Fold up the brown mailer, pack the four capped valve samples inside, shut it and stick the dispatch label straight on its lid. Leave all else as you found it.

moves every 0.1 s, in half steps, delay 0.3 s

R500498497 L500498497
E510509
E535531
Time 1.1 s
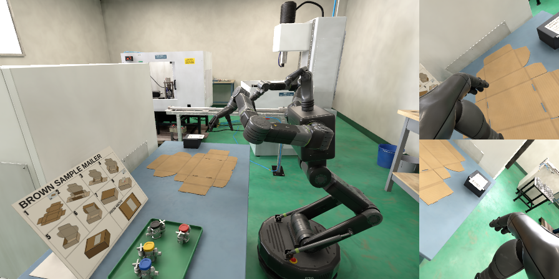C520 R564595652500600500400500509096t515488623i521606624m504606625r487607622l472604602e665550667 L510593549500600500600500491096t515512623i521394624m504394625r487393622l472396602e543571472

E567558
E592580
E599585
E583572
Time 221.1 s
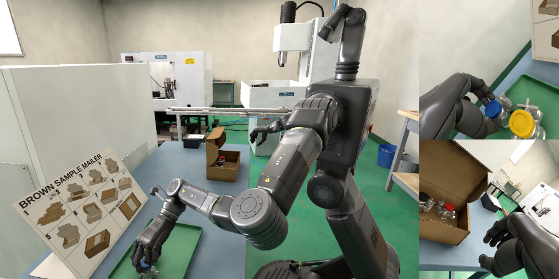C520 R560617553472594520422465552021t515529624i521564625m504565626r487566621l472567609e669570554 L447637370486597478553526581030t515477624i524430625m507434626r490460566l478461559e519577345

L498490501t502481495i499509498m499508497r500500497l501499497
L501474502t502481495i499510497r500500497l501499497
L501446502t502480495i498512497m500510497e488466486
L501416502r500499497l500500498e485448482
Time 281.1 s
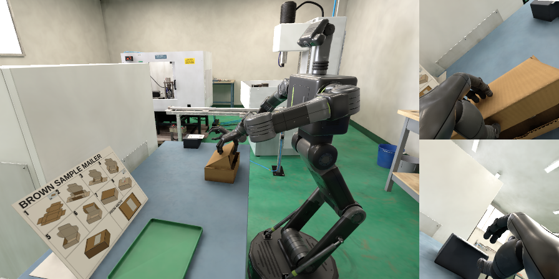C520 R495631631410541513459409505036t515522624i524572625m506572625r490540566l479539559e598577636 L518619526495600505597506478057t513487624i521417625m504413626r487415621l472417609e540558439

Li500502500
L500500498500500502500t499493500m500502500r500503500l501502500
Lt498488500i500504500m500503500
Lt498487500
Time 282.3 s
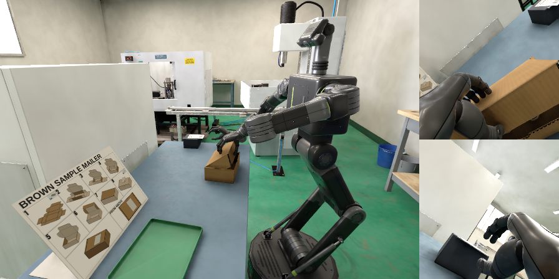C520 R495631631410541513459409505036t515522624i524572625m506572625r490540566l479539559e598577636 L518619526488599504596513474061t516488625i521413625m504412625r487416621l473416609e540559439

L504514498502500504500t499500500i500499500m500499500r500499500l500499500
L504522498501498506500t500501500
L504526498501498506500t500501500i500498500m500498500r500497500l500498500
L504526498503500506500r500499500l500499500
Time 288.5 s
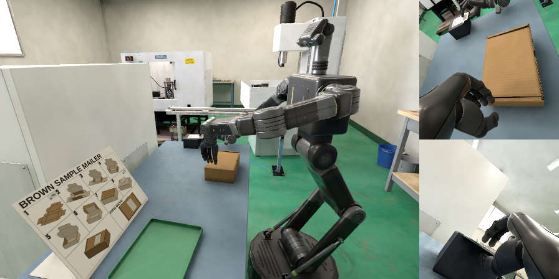C520 R478634633410541513459409506020t515530624i524564626m506565626r490540566l479539559e588585629 L499620499512599489523486404017t516466622i521436624m504431625r488429621l472428609e543549422

Rt500504500i500493500m500495500
Rt500504500i499493500m500495500
Rt500504500i499493499m500495500
Rt500504500i499498499m500494500
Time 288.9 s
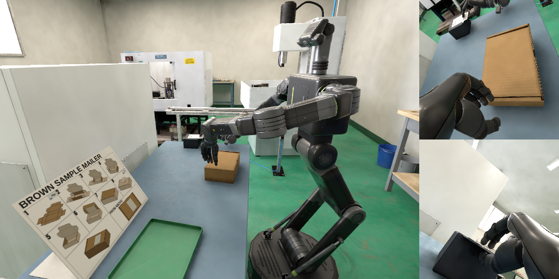C520 R478634633410541513459409506009t515535624i524557626m506559626r490540566l479539559e588585629 L499620499512599489523486404031t515476624i521430625m504430625r488429621l472428609e543549422

Rt500505500m500494500 L502498498
R502498498t500505500m500499499
R504488498t500503499i500495499m500497498
R506476499t501509496i499492498m500494496r500500498l500500498
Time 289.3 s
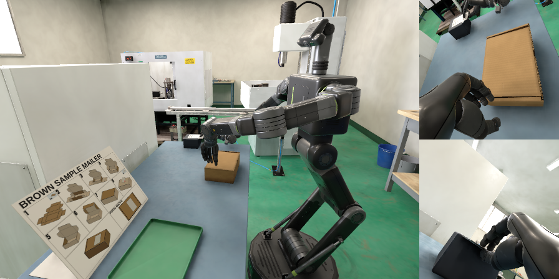C520 R478634633410541513460409506001t515539625i524555626m506554626r490540566l479539559e588585629 L499620499512599489523486404031t515476624i521430625m504430625r488429621l472428609e543549422

R508464499t501514493i498490496m499490495r500500497
R512456497t501516493i498491496l501500497
R518448496m499493497r500500497
R520442496t502516494r500500497l501501498
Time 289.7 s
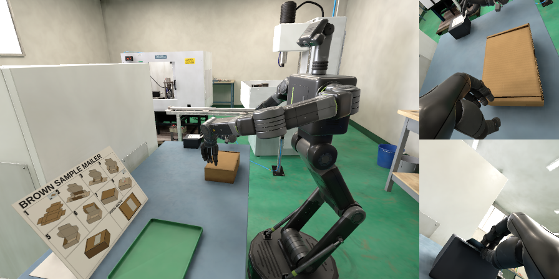C520 R478630633410541513459409506000t515540624i524552625m506552625r490540564l478539558e590582631 L499620499512599488523486404031t515476624i521430625m504430625r488429621l472428609e543549422

R520434496l501501498
R523434490r500500497l500500498
R535448469l500500498
R547466442500502502500
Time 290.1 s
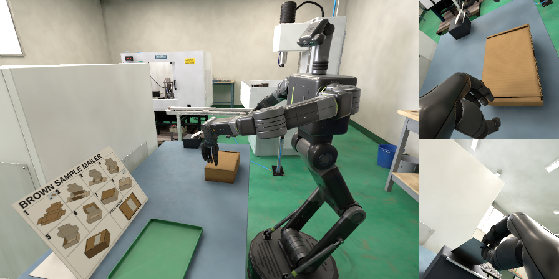C520 R482618633410541513459409506000t515541624i524551625m506552625r490540561l479540555e594573638 L499620499512599488523486404031t515476624i521430625m504430625r488429621l472428609e543549422

R555480422r500501498l500501498
R558488413500504500500
R560494409500504500500
R560494407500504500500r499501499l500501499
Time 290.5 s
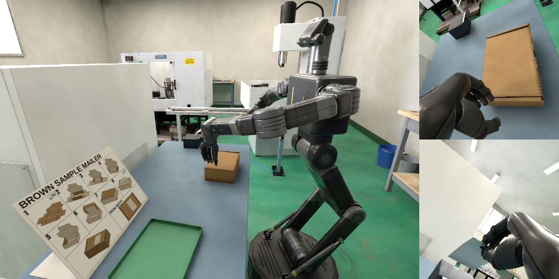C520 R491611622410541514460409506000t515541624i524551625m506552625r490540558l479540553e598565641 L499620499512599489523486404031t515476624i521430625m504430625r488429621l472428609e543549422

R558494409500504502500e507528491
R560494409500504502500 Le498494502
R560492409r500501499
R560494409500502500500
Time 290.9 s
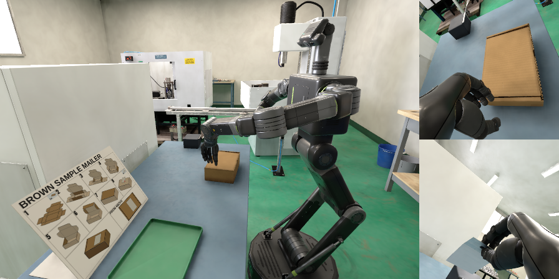C520 R504610603411541518460409508000t515541624i524551625m506552625r490542557l478542552e601569640 L499620499512599489523486404031t515476624i521430625m504430625r488429621l472428609e543549422

R560494409500504500500
R560494407500504500500
R560492409502504500500
R554494408502504502500e515570447
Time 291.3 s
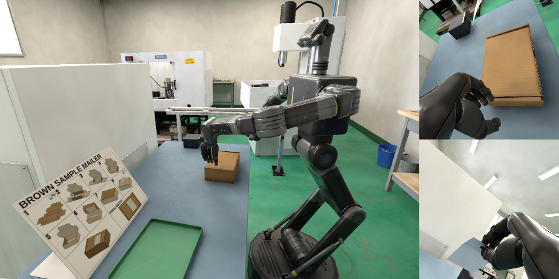C520 R516609584411541520460409509000t515541624i524551625m506552625r490542556l478542551e604580635 L499620499512599488523486404031t515476624i521430625m504430625r488429621l472428609e543548422

R530498406500502502500
R502502406
R476506404500500500500
R461506400
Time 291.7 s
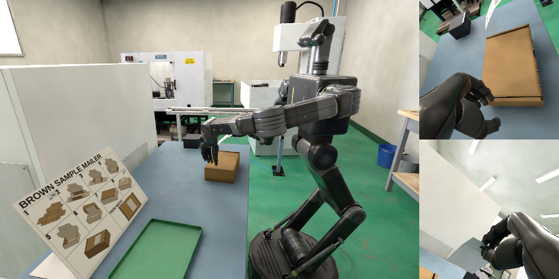C520 R527608564412541523461409510000t515541624i524551625m506552625r490542556l478542551e607595624 L499620499512599489523486404031t515476624i521430625m504430625r488429621l472428609e543548422

R457508400
R460506406e459544412
R475502442
R492500479
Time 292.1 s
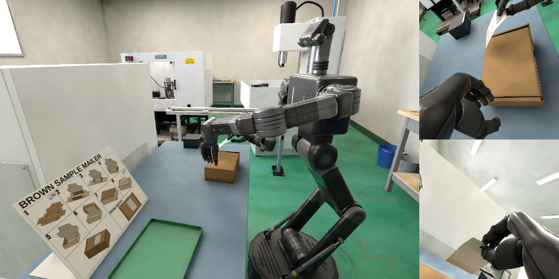C520 R520609544412540523461409510000t515541624i524551625m506552625r490542556l478542551e602610604 L499620499512599488523486404031t515476624i521430625m504430625r488429621l472428609e543548422

hold
hold
hold
hold
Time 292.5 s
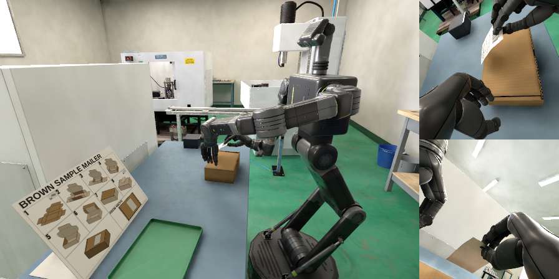C520 R516610536412540523461409510000t515541624i524551625m506552625r490542556l478542551e598613597 L499620499512599489523486404031t515476624i521430625m504430625r488429621l472428609e543548422

R502498500 L502498498
hold
R502500502
hold
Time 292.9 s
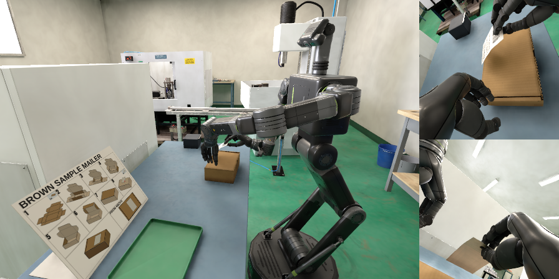C520 R516610536412541523461409510000t515541624i524551625m506552625r490542556l478542551e598613597 L499620499512599489523486404031t515476624i521430625m504430625r488429621l472428609e543548422

R502498500
hold
R502508500 L502498500
R500526500
R504538498500500502500
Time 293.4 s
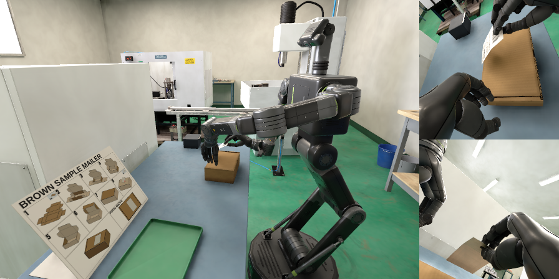C520 R517610537412541523461409510000t515541624i524551625m506552625r490542556l478542551e598613597 L499620499512599489523486404031t515476624i521430625m504430625r488429621l472428609e543548422

R512538495501500506500
R518534496501500508500
R518530496503500508500
R518526496503500508500
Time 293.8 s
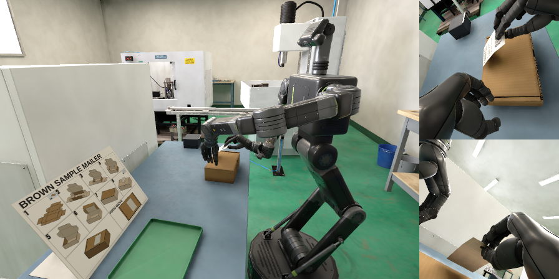C520 R517616536411539523462408510000t515541624i524551625m506552625r490542556l478542551e600614596 L499620499512599489523486404031t515476624i521430625m504430625r488429621l472428609e543548422

R516524495503500508500t503516494i497492497
R516524495501500508500
R514524497501500508500
R512518497501500506500
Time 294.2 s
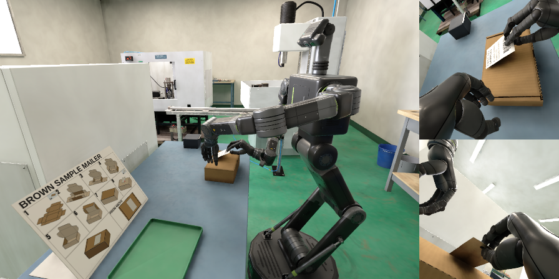C520 R521622536409533524468406508000t515541624i524551625m506552625r490542556l478542551e601615594 L499620499512599489523486404031t515476624i521430625m504430625r488429621l472428609e543548422

R506508499502500504500
hold
hold
hold
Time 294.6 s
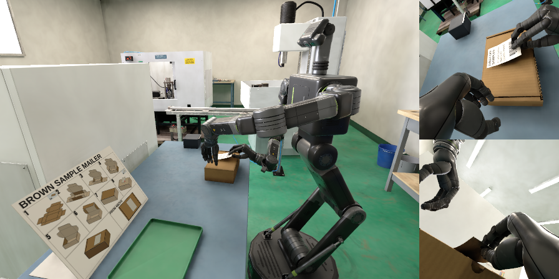C520 R523627535407528524473404507000t515541624i523552625m506552625r490542556l478542551e602615593 L499620499512599489523486404031t515476624i521430625m504430625r488429621l472428609e543548422

L512500543
L525502586
L533502607e476496572
L531502605e480494573
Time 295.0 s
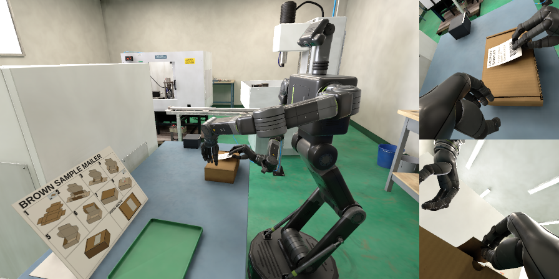C520 R523627535407528524473404506000t515541624i523552625m506552625r490542556l478542551e602615593 L500620501512599489523486404031t515476624i521430625m504430625r488429621l472428609e542548424

R502498498500502500500 L528506597e484498573
L527512583e490506563
L523518564e495512552
R502500498 L518524548e498516542
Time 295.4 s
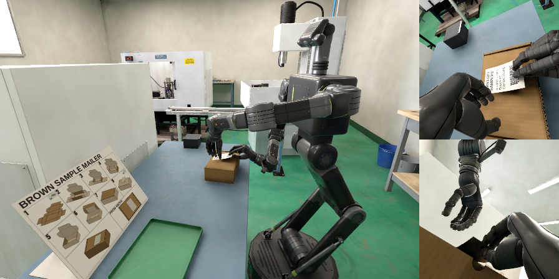C520 R523627535407528525473404507000t515541624i523552625m506552625r490542556l478542551e602616592 L506621524513599488523486404031t515476624i521430625m504430625r488429621l472428609e538547440

L510524527e500514528
R500500498t502516493i498491496m500494497 L505522508
R498498498 L502520498
R498498498 L500520496
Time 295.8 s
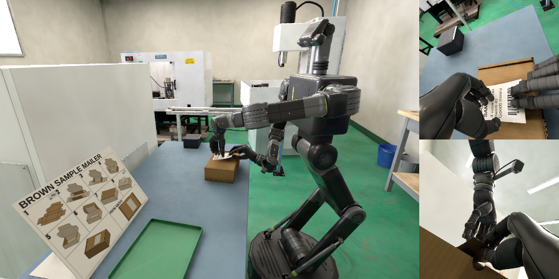C520 R523627535407528525473404507000t515541624i523552625m506552625r490542556l478542551e602616592 L510626535512599488523486404031t515476624i521430625m504430625r488429621l472428609e537550449

L500522496
R500498500t502512495i498494497m500496498 L502526496
Rt500504498i499498499m500498499 L503524492
Rt499500500i500501500m500501500 Li500494502m500496502
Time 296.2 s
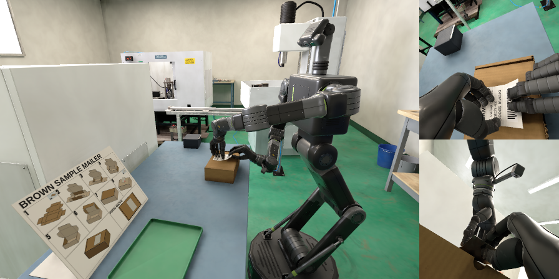C520 R523627535407528525473404507000t515541624i524551625m506552625r490542556l478542551e602616592 L510629535512599490523487404028t515476624i521433625m504432625r488429621l472428609e538553450

R500496498t500499500i500502500 L503522490m500495502
Ri500502500m500502500 Li500492502m500494503
Rt500500499i500503500m500503500 Lm500493503r500498501
Rt500498499i500504500m500505500 Li499491502
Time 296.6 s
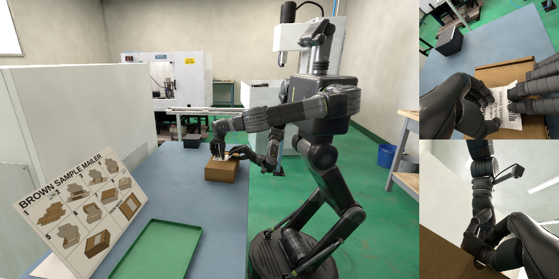C520 R523627535407528525473404507000t515537624i523552625m506553625r490542556l478542551e602615592 L510630536511599491523488403027t515476624i521435624m504434624r488431621l472428609e538553450

Li499490502m499492503
Li499489502
Li499489502m500491504r500498501
Li500488502m500491504
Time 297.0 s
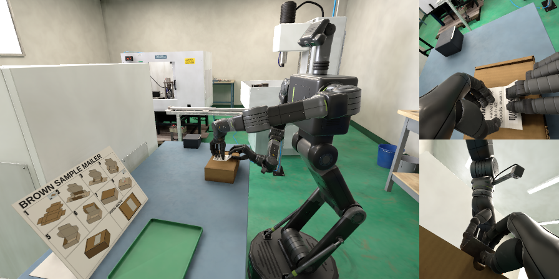C520 R523627535407527525474404507007t515535624i523556625m506557625r490542556l478542551e602615592 L510630536511599491523488403027t515476624i521434625m504433624r488430621l472428609e538553450

R506502499 Li500488502m500491504
R512502497t501500500 Li500487502m500490504
R516502495 Lr499498501
R519502494t500502499 Li500486502m500489504
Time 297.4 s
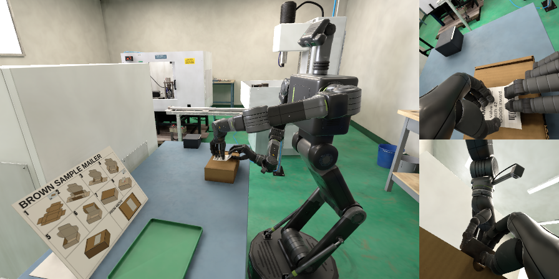C520 R523627535407527525473404507009t515534624i523557625m506558625r490542556l478542551e602615592 L510629535511599491523488403028t515476624i521433625m504432624r488430621l472428609e538553450

R521502492
R525502490t500504498 Li500486502m499488505
R531502489t500505498 Li500485502
R537502487 Lm499487505
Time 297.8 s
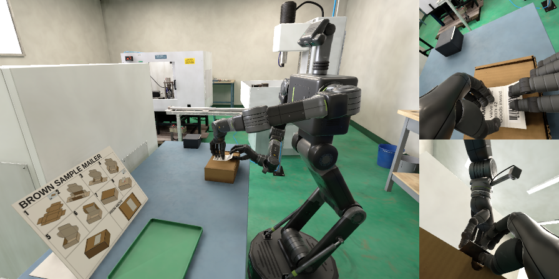C520 R525627534407527525473404507011t516532625i523557625m506558625r490542556l478542551e603616592 L510629535511599491523488403029t515476624i521432625m504432624r487430622l472428609e538553449

R539500487t500505498
R539500487t501506497 Lm499486504
R531500489 Lr501500500
R519498492t500507497 Li499491500
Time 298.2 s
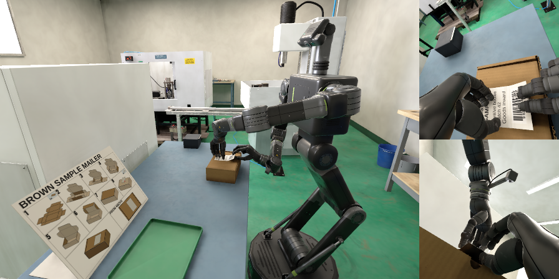C520 R529627533407527525474404507010t515532625i523557625m506558625r490542556l478542551e605616591 L510629536511599491523489403031t515476624i521428626m504432625r487429622l472428609e538553449

Li499493500m499487504r500502499
R508500495 Li499494500
Rt500500501i500502500m500501500r500498502l500499501 Li499496500
R500498504t500496502i500504500m500503500r500498506l500500503 L499526492494498495500i500498500
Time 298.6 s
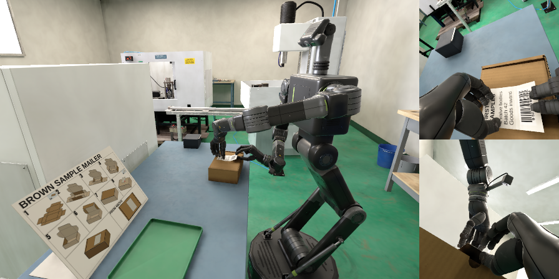C520 R533627532407527525474404507006t515537622i523557625m506558625r490542556l478542551e607616591 L510629536511599491523489403034t515476624i521425626m504430625r488429622l472428609e538553449

R518484526497500492500t500495502l500499503e513488533 L502526496494486495500i500499500m499488504
R542468548496500482500t500495501i500503500m500503500l501497504e531474563 L506524499494474495500i500500501
R555460557494500479500r500500502l501498504e540466572 L510520501494470495500i500500501
R542470544495500484500r500500502l501499503 L512520503494472495500i500500501
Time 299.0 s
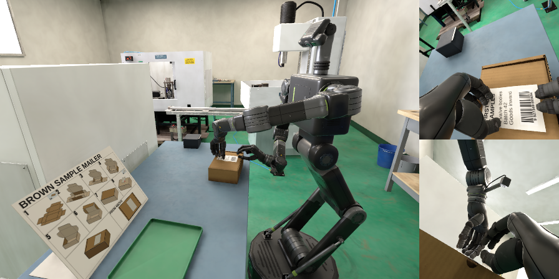C520 R536625534408530525471404508010t515536624i523560625m506560625r490540561l478541554e609615594 L510629536511599492527489404033t515476624i521425625m504430625r487430621l472428609e538553449

R516486521r500500502 L510520501496482496500i499500500
Rr500500502l500500502 L506520499496492496500i500499500
Rr500500502 Li500499500
Rr500500502 Lm500486505
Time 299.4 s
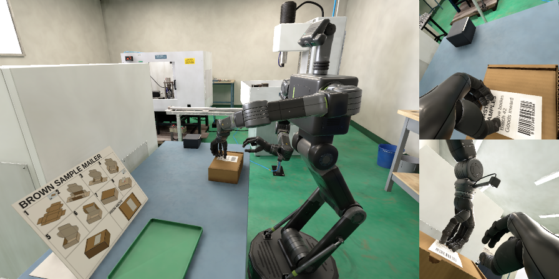C520 R545620543412541523460409510014t515532624i523561625m506562625r490540564l479539558e615610605 L511629537513599494544489411031t515476624i521429626m503430625r487430621l472428609e537548450

Lm501486505
Li500499500
R496500500 Lm501485505
R494500497
Li501500500
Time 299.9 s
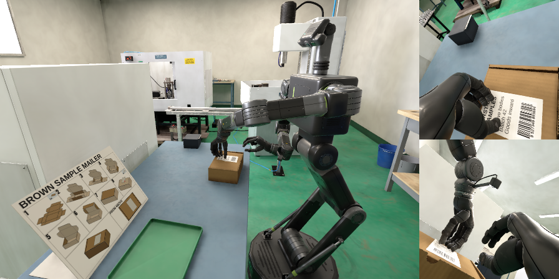C520 R545620543412541524461409510015t515532624i523562625m506562625r490540566l478539559e615610605 L511629538513599494545488411031t515476624i521429626m504431625r487430621l472428609e537548450

R496500500 Lm501484505
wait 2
R499498508500500498500t500498500i500502500m500501500 L512516501496488496500m500483505
R501496508 L514516505496478496500e499486516
R500498504 L514516505498484496500i499501500
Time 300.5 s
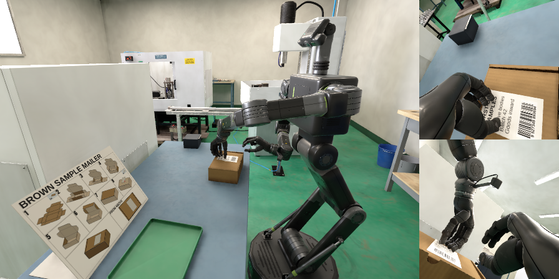C520 R544620542412541524461409510015t515532624i523562625m506562625r490540566l478539559e614610605 L511629537513599493545488412031t515476624i522429625m504431625r487430621l472428609e537548450

hold
hold
L508516499499500494500
Lm501484505
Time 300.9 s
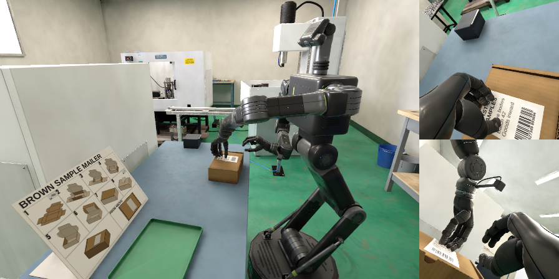C520 R544620544412541524460409510018t515530624i523563625m506563625r490540566l478539559e615609606 L512629538513599495555488417031t515476624i521430625m504430625r487430621l472428609e536545452

R498498504t500499500i500501500m500502500
R496492528499500494500 L510516503498494496500
R493484556497500488500t500496500i500503500m500504500 L510516505498486496500e501518506
R492480570495500486500i500503500 L511516507499484494500e502524504
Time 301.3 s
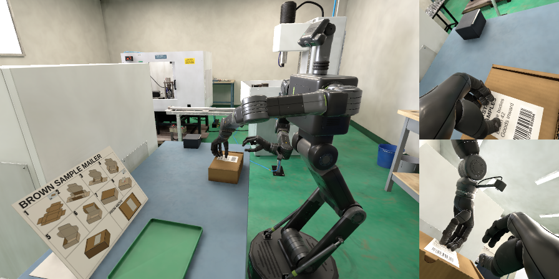C520 R544620544412541524460409510018t515530624i523563625m506563625r490540566l478539559e615609606 L512629538514599495555488417031t515476624i521430625m504430625r487430621l472428609e536545452

R492480574495502488500t500497500i500503500m500503500 L511516509499482494500e501526506
R493482582495502486500t500496500i500504500m500503500 L513516509498482496500e504528504
R494480592495500484500m500503500 L513516507498482496500e503528506
R494480594496500482500t500495500i500505500m500504500 L511516507499484494500m502485505e503526506
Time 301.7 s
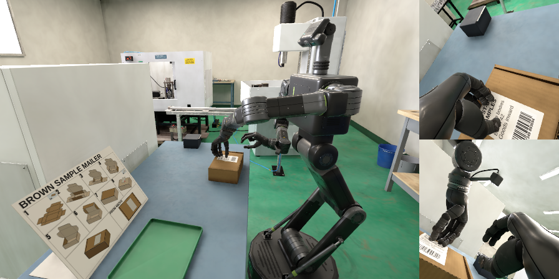C520 R543617555416549522453413512025t515527624i523567625m506567625r490540566l478539559e615600619 L512629539514599496563488423031t515476624i521430625m504430625r487430621l472428609e537547452

R496482594496502482500t500497500i500503500 L511518507499484494500e503526508
R496480596495502484500t500495500i500505500m500505500 L511516507501482494500e506532505
R494482588495500484500t500497500i500503500m500503500 L515516507500484496500e506530505
R495488554t500496500i500504500m500504500 L530518499500488496500
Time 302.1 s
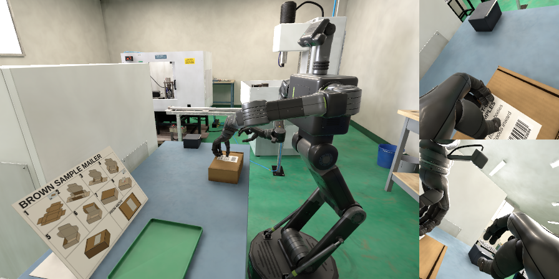C520 R542613574423560520442420516034t515522624i523571625m507571625r490540566l478539559e611578636 L513629541514599498573488433031t515476624i521430625m504429626r487430621l472428609e537550453

R496494518500502496500 L549518492501494494500m501486504
Rt500496500i500503500m500503500 L560520485499496492500m501489503
Rm500503500 L566522482m501495502
R500500498t500497500i500503500m500503500 L566524482m501502502
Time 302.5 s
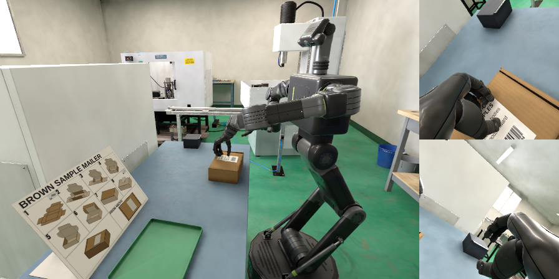C520 R542611590428567518435426518043t515518624i523576625m507576625r490540566l478539559e607559644 L516628542513599500580489441034t515476624i521430625m504424627r487430621l472428609e538553452

L564524479497500492500m501508502e503512490
Rt500497500i500503500m500503500 L562522479m501510502e503512492
L558522475m501513501e503512490
Rt501497500i500503500m500503500 L541522461m501515501e504510478
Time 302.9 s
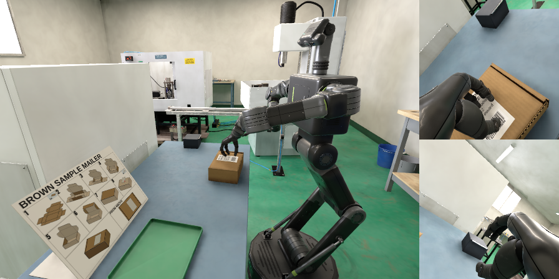C520 R542611590429567519435426518049t515515624i523579625m507579625r490540566l478539559e607560644 L527628540513599501581490442040t515476624i521430625m504413628r487430621l472428609e538554448

L520522450m500513500e505504464
Rt500497500i500503500m500503500 L497520448m499512499e505500462
Rm500502500 L478518454m499509498e503492468
Rt500497500i500503500m500503500 L462514473497498494500m499507498
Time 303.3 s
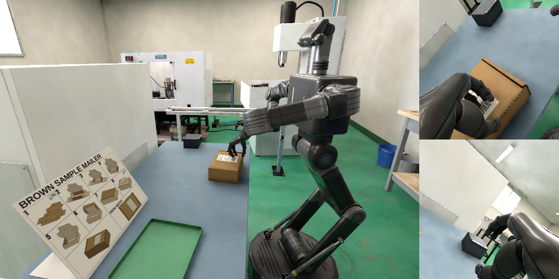C520 R542611590429567519435426518055t515512624i523582625m507582625r490540566l478539559e607560644 L535628535513599501581490442035t515476624i521430625m506422629r487430621l472428609e539555443

L452510494m499501499
Rt500497500i500503500m500503500 L447508505m499499499
Ri500501500m500501500 L445506509i500495501m499497500r500498501
Rt500496500i500503500m500503500 L445506511i501493502m499495501r500496501
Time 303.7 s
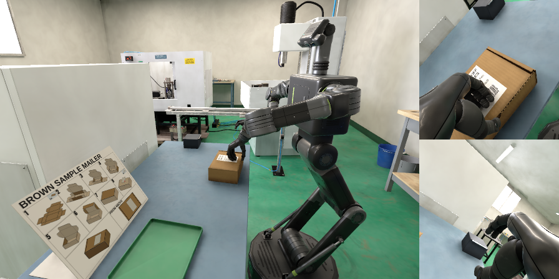C520 R542611589429567519435426518061t515509624i523585625m507585625r490540566l478539559e607560644 L531630529516599500581487442025t515476624i521433625m505438624r487431621l472428609e539553439

Rt500498500i500501500m500501500 L445506509i501491502m499493502
Rt500497500i500503500m500504500 L445508507i501490502m499492502r500495502e496494526
L449504506i500489502m500492502r500495502e496492526
L466488499i500489502m500491503r500494502e497488510
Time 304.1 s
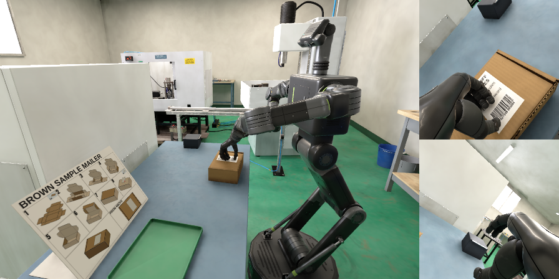C520 R542611589429567519435426518067t515506624i524588625m507588625r490540566l478539559e607560644 L520630532516599500581487443025t515476624i521436624m504437623r488432621l472428609e538552443

L483472488t500502500i500488501m500491502r500493501l500498500
R498498498 L497464468502500504500t500503500i500495500r500497500
L506466448503500508500i500502499m500500499r500500499l500497500
L512470437505500512500t500504500i500503499m501500499r500500499l500496500
